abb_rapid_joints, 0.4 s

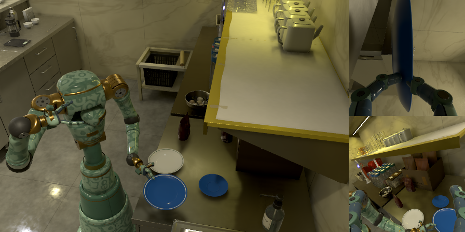R joints 71 37 -13 96 -54 80 -97, 362 -111 618, -2 100 -7, 96 -1 -28, 83, tips 0 -50 96, 0 49 97. L joints -13 20 -26 100 -97 -38 -69, 372 160 134, 99 12 2, -2 -1 100, 0, tips 0 1 95, 0 -10 94. Torso joints 499. Camera 1232 -288 1201, -68 44 -59, 55 83 0
T_ROB_R: MoveAbsJ [71.4,37.0,-12.7,95.9,-54.1,80.3,-96.9], vmax, fine, tool0;
T_ROB_R: g_MoveTo 83.2;
T_ROB_R: Set_thumb [0.0,-49.5,96.4];
T_ROB_R: Set_index [0.0,49.0,96.9];
T_ROB_L: MoveAbsJ [-12.9,20.1,-26.1,100.4,-97.2,-37.5,-68.9], vmax, fine, tool0;
T_ROB_L: g_MoveTo 0.0;
T_ROB_L: Set_thumb [0.0,1.2,95.2];
T_ROB_L: Set_index [0.0,-9.7,94.0];
Set_torso [499.1];

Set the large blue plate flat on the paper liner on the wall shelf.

T_ROB_R: MoveAbsJ [71.3,37.0,-12.8,95.9,-54.1,80.3,-97.0], vmax, fine, tool0;
T_ROB_L: MoveAbsJ [-9.8,23.4,-21.3,119.1,-64.2,-32.4,-102.2], vmax, fine, tool0;
T_ROB_L: Set_thumb [0.0,-23.5,71.5];
T_ROB_L: Set_index [0.0,20.6,73.0];
